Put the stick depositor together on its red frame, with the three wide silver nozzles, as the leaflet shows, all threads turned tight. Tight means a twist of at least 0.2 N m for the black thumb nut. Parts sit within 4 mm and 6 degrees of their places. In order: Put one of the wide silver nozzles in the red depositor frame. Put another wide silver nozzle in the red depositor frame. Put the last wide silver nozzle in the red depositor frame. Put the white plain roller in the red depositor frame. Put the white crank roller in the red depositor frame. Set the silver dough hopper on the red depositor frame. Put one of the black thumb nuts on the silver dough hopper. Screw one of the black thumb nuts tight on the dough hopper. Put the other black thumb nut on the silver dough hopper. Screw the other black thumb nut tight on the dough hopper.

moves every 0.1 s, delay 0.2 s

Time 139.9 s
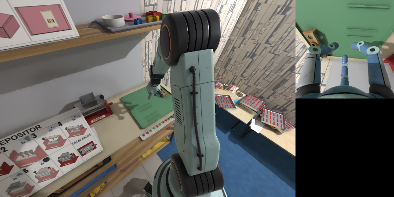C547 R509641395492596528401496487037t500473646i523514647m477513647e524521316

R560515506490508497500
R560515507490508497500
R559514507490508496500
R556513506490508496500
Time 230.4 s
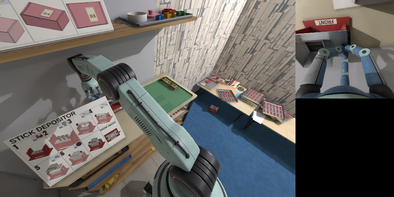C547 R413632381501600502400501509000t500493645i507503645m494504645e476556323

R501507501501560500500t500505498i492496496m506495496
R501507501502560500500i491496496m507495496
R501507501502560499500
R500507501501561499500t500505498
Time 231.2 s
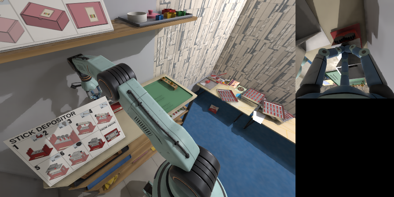C547 R413632381501600501531499595000t500493645i507503645m494504645e476557323

R501501502501536499500
R501495502501509499500
R500494501500478500500t500505498i493497496m506496496
R500497499499454500500t500499501i501502501m497501501
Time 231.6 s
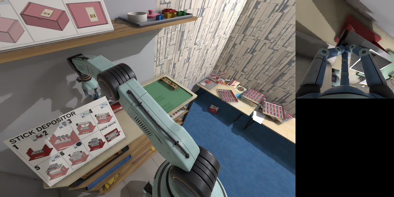C547 R413632381502600501581498559000t500492645i507503645m494504645e476557323

R500500499498443500500
R500500500498441500500t500499501m498501501
R500500501498441500500
R500500500498441500500
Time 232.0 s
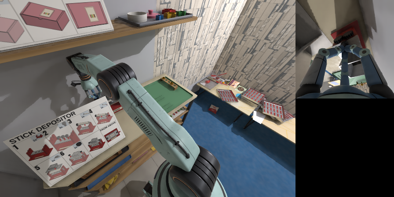C547 R413630381502600501526498597002t500491646i508504646m492504646e477556323

R500500500498442500500
R500500500498441500500
R500501500498441500500
R500500500498441500500
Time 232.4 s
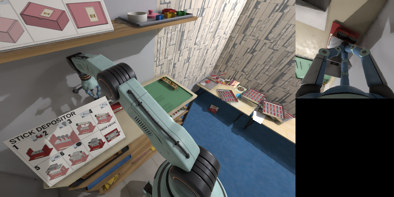C547 R413630381502600501441500581002t500491646i508505646m492505646e477556323

R500500500498440500500
R500500500499441500500
R500501500499441500500
R500500500498441500500
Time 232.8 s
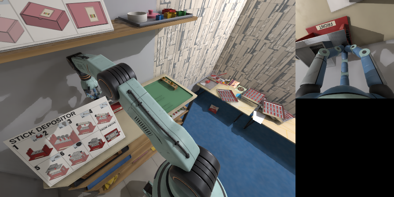C547 R413630381502600501400502505002t500491646i508505646m492505646e477556323

R500500500498441500500
R500500500498441500500
R500500500499442500500
R500500500499441500500
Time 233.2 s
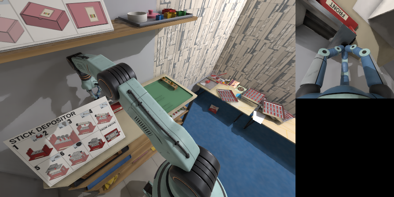C547 R413630381502600501435502424002t500491646i508505646m492505646e477556323

R500500500498441500500
R500501500498445500500
R500501500499466500500
R500500500500488500500
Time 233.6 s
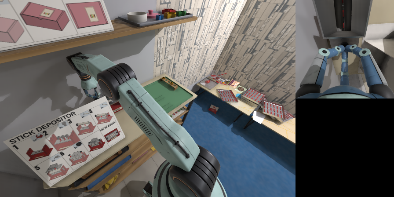C547 R413630381502600501517501401002t500491646i508505646m492505646e477556323

hold
hold
R500506500
R500512500500504500500
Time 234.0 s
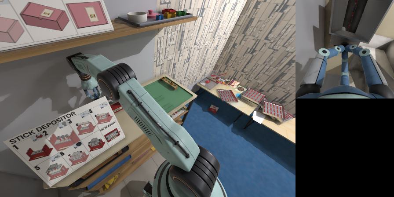C547 R413630381502600501536501407002t500491646i508505646m492505646e476556323

R500510500501525500500
R501508499501547500500
R501508500501558499500t500499501i500500501
R500508500501560499500t500499501m499500501
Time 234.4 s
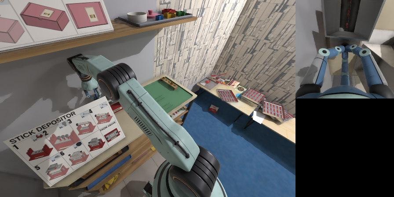C547 R413632381501600502512502401002t500491646i508505646m493505646e476556323

R500508500501560499500t500498501
R500508500501561500500t500498501m498500501
R500509500501560500500m498500502
R500509501501560500500i501501501
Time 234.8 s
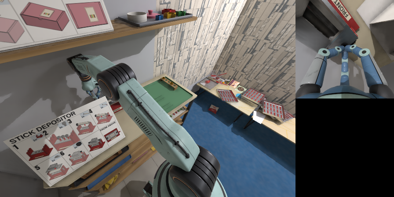C547 R413632381502600502430503428001t500491646i508504646m493505646e476556323

R500509501501560499500
R501509501501560499500t500498501i501502501
R501509501501561499500m497500502
R501509501501561500500
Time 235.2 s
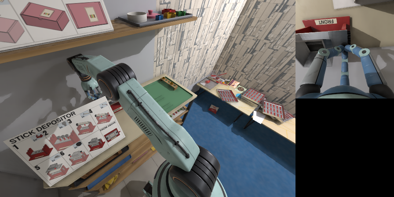C547 R413632381502600502400501509001t500491646i508504646m493504646e476556323

R501509501501560500500i500502502m496500502
R501509501501560499500i500503502
R501509501501561499500t500498502m495501502
R501509500501560499500m495501502
